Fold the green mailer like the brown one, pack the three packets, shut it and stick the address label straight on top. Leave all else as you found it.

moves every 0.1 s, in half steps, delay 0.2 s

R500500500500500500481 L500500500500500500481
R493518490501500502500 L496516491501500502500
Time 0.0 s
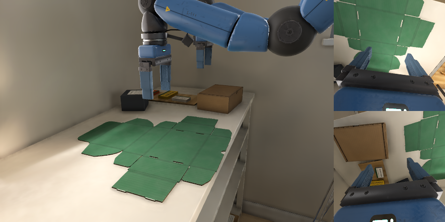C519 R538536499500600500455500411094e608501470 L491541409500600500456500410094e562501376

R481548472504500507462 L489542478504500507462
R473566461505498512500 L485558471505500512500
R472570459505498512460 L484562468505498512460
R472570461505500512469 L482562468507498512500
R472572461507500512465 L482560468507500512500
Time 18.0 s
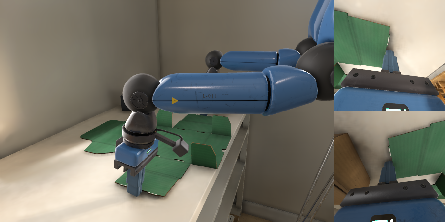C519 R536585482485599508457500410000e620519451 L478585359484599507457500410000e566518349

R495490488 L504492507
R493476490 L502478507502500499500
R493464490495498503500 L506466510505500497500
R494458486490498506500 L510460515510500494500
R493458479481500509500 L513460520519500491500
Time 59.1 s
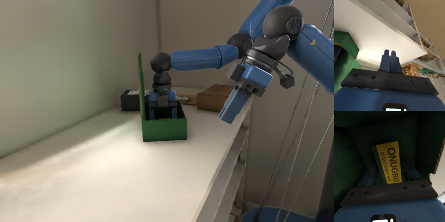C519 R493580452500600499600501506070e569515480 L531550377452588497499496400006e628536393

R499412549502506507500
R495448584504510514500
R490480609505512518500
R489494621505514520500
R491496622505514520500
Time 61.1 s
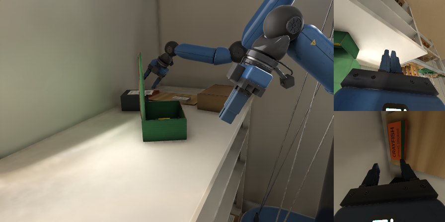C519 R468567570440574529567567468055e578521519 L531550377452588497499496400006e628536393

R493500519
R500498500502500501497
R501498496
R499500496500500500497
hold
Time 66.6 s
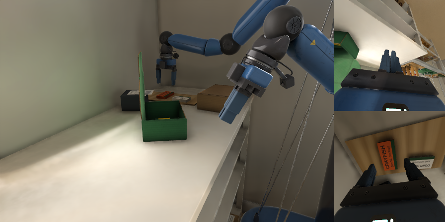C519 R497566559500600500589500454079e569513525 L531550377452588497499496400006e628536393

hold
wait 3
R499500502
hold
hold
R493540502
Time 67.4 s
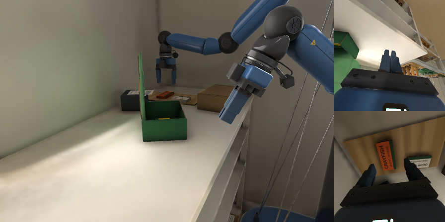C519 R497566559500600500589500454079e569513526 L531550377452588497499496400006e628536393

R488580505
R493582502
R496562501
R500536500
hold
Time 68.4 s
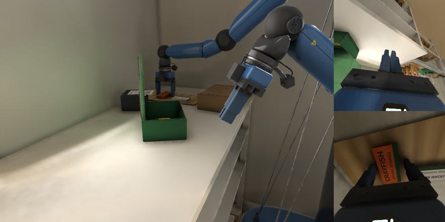C519 R495583560500600500589500454076e566510527 L531550377452588497499496400006e628536393

hold
R502498499500500500497
hold
R500500500500500500497
hold
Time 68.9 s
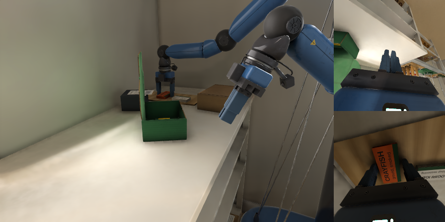C519 R495583560500600500589500454070e567511527 L531550377452588497499496400006e628536393

R500500500500500500497
R500500500
R500498500500500500497
R500498500
R500500500500500500497
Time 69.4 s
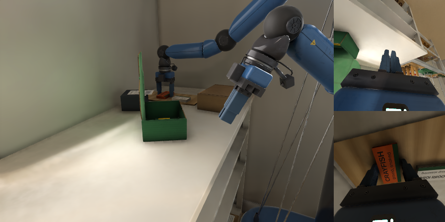C519 R495583560500600500589500454061e566510527 L531550377452588497499496400006e628536393

R500500500
R500498500500500500497
hold
R500500500500500500497
hold
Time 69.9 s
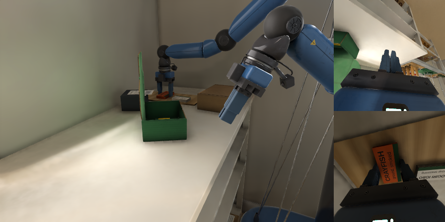C519 R495583560500600500589500454054e566510527 L531550377452588497499496400006e628536393

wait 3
R502452492
R502408478500498500500
R504418443500492500500
R506450404500486500500
R509470386500484500500
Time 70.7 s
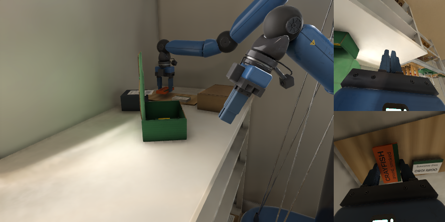C519 R495569554500600500590500456054e569514523 L531550377452588497499496400006e628536393

R508478384500484500500
R506482383498484499500
R506482383498484499500
R506482383498484499500
R504484383499484498500
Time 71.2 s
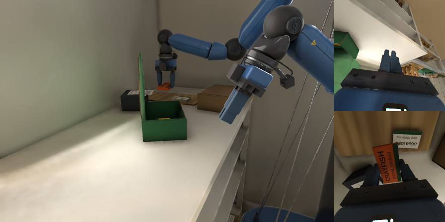C519 R497563526499600500595501469054e575521509 L531550377452588497499496400006e628536393

R500486382501484498500
R496490382500484500500
R495494384498484499500
R493494386498482499500
R491496385500482500500
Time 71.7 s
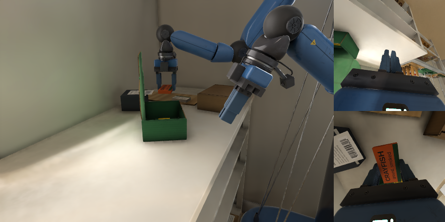C519 R497560493500600500599500484054e574521496 L531550377452588497499496400006e628536393

R489498385500482500500
R487502384498482501500
R489508391498484501500
R493534421500488500500
R496562455500492500500
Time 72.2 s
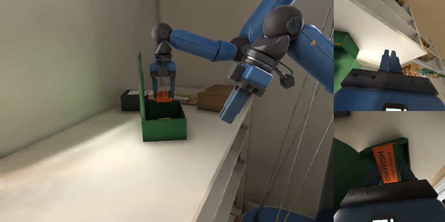C519 R494561458500600500600500503054e569516482 L531550377452588497499496400006e628536393

R499572483
R499566498498500501500
R499552502
R499538502
R500518500
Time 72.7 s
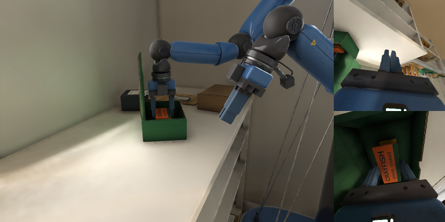C519 R493578452500600500600500506054e569514480 L531550377452588497499496400006e628536393

R500504500
hold
hold
R501498502500500500513
hold
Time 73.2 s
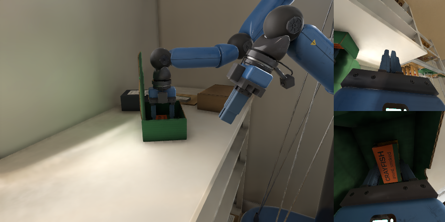C519 R493580452500600500600500506054e568514480 L531550377452588497499496400006e628536393

R500500500
hold
hold
hold
R500472500
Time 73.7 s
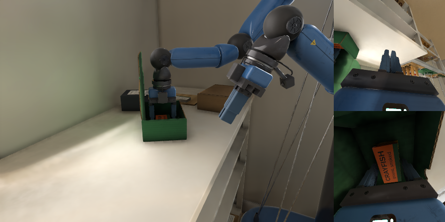C519 R493580452500600500600500506067e569514480 L531550377452588497499496400006e628536393

R500422500
R510400515500512500500
R529414544500532500500
R544440571499550502500
R551462583496560505500
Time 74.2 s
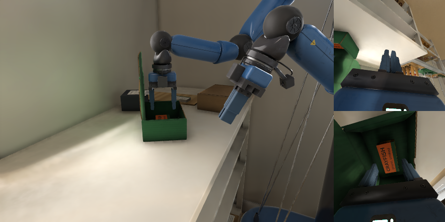C519 R497561458499600500599501490067e571517482 L531550377452588497499496400006e628536393

R554476588495564511500
R556482590493566517500
R552484589491566518500
R546488588492564514500
R537494589492564508500
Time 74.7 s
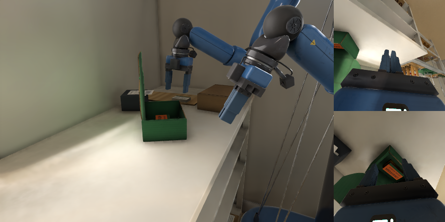C519 R510555480485599497579510439067e590530494 L531550377452588497499496400006e628536393

R529502589493566504500
R521508589494564498503
R514512589493564496500
R508518590493564494504
R502522588493564490500
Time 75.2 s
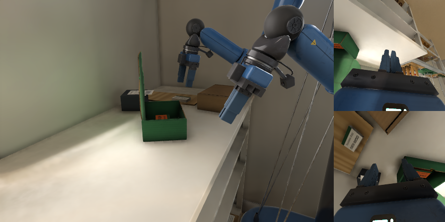C519 R517555505482598501528506404068e600533501 L531550377452588497499496400006e628536393

R496524588493564488500
R494528588493562488500
R492530587494562486503
R492530587494564484500
R495522569497550489500
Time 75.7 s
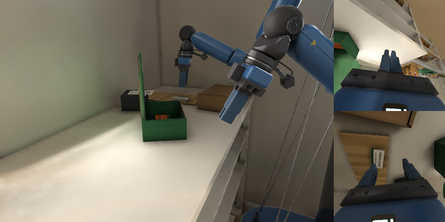C519 R516563529494600501468499405074e593530509 L531550377452588497499496400006e628536393

R497508532499522496500
hold
hold
hold
hold
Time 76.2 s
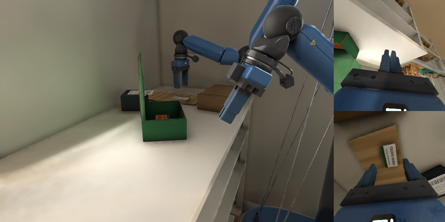C519 R515565538500600500448500415074e588528513 L531550377452588497499496400006e628536393

R498542499500502500500
R498582499
R498582499
R500562500
R501534498
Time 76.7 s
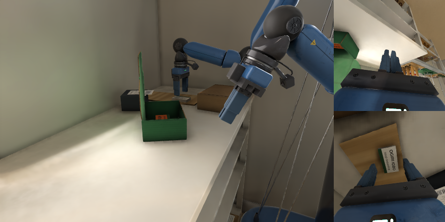C519 R515579538500600500447500415074e590529512 L531550377452588497499496400006e628536393

hold
hold
R502498501500500500497
hold
R500500500
hold
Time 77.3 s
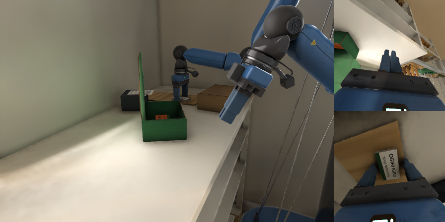C519 R515583538500600500447500415074e591529512 L531550377452588497499496400006e628536393

R500500500500500500497
hold
R500498500500500500497
hold
R500500500500500500497
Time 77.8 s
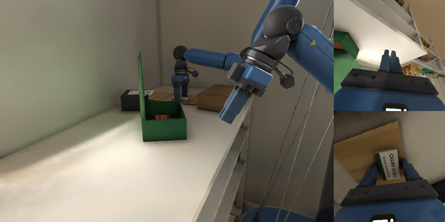C519 R515583538500600500447500415065e591529512 L531550377452588497499496400006e628536393

R500500500
R500500500500500500497
hold
R500498500500500500497
hold
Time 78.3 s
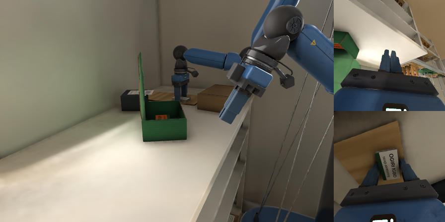C519 R515583538500600500447500415059e590529512 L531550377452588497499496400006e628536393

R500500500500500500497
hold
R502500501500500500497
hold
R500500500500500500497
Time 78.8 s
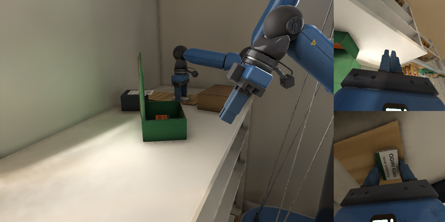C519 R515583538500600500447500415050e590529512 L531550377452588497499496400006e628536393

hold
hold
hold
R496450493500502500500
R491404479500508500500
R475412447500520500500
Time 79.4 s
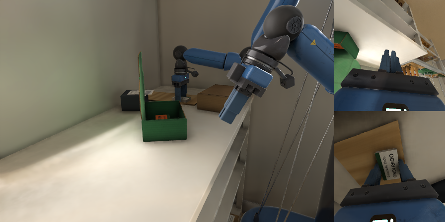C519 R515579538500600500446500416049e590529512 L531550377452588497499496400006e628536393

R462444414500534500500
R452462397500540500500
R451470393500540500500
R456474390498538499500
R463480388498538499500
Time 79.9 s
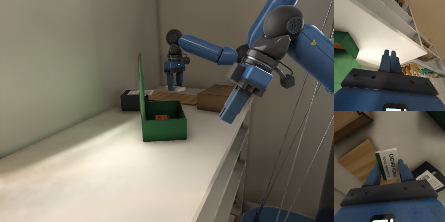C519 R504563515500600501424501435049e581525505 L531550377452588497499496400006e628536393

R471484388498538499500
R476488385500536500500
R481494382499534502500
R486498382498534501500
R488498382498532499500
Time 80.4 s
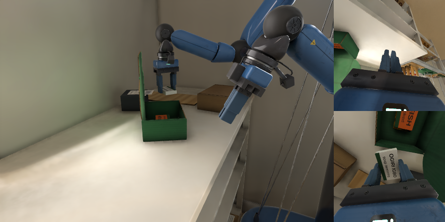C519 R497560483500600501406501465049e573520493 L531550377452588497499496400006e628536393

R487502384500532500500
R489518397500528500500
R492538419498522501500
R496554455498512501500
R499564487
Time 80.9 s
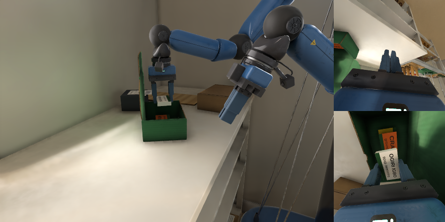C519 R493566453501600501400501493049e568514480 L531550377452588497499496400006e628536393

R499554502
R501538504
R499518502
hold
R500498500
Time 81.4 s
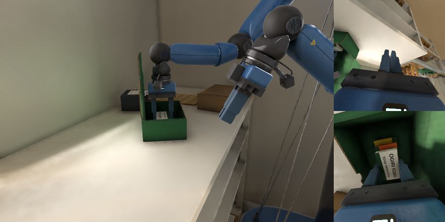C519 R493576452500600500400500494049e568514479 L531550377452588497499496400006e628536393

hold
R501500502500500500513
hold
hold
hold
hold
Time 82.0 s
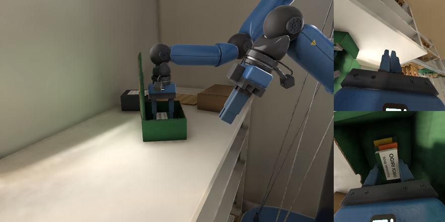C519 R493576453500600500400500493049e568514480 L531550377452588497499496400006e628536393

hold
R500490500 L495498503502506501507
R499448502500498500500 L464492519504528501500
R502410507498492499500 L430488536505552504513
R509424527494470498500 L415484543509562507500
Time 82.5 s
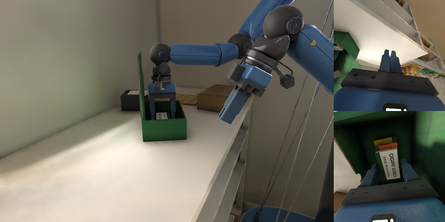C519 R494571453500600500400500493062e569514480 L528549379452588503489497401006e624536392

R516458548490448497497 L417484543509564507509
R519480559487438496500 L419482544509566507500
R518486561486436498500 L421482544509566505507
R521488560485436502500 L422482542507564504500
R521488560486438506497 L422482540507564506506
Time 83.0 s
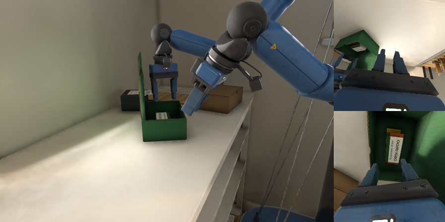C519 R497559465504599491414498449059e571518488 L505545391460584538434503425032e597533386

R521490560485438517500 L423482538509564507500
R519488557485438525500 L425484537509564507506
R516488552489442526500 L430486536507560506500
R514488547492446523500 L434486533507554506500
R510488546492444523500 L454490522505538504500
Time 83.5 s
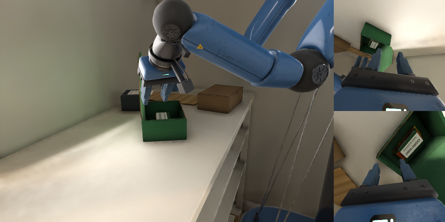C519 R502556479497598479453480414056e580525498 L485541400484579560404502472044e566516381

R507488548492440527497 L483496508501516502500
R504486545494440527500 L500500500
R499482541495440526500
R492482535495440526500
R485484531496440528497
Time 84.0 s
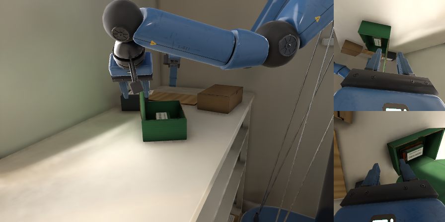C519 R503552493489593466518468407053e584527505 L478539404497577564400500495044e557508380

R478484527496440528500
R471484521495442524500
R465482515494442521500
R460482509492444521497
R455480506489446516500
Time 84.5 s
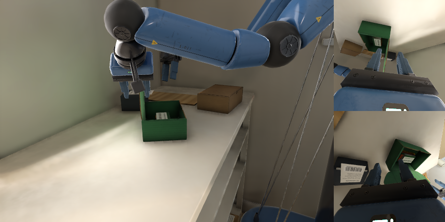C519 R498548500489589456567474431050e576522510 L478539404496577564400500494044e557508380

R449480502488448511500
R444480499487450515500
R440480493484450518497
R436480490484452527500
R434478490483454537500
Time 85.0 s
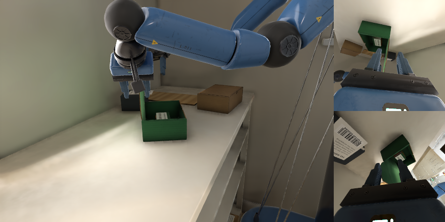C519 R484543500502582443595481476044e557505516 L478539404496577564400500494044e557508380

R455484491489468530500
R482494497496486513500
R498500499499498504500
hold
hold
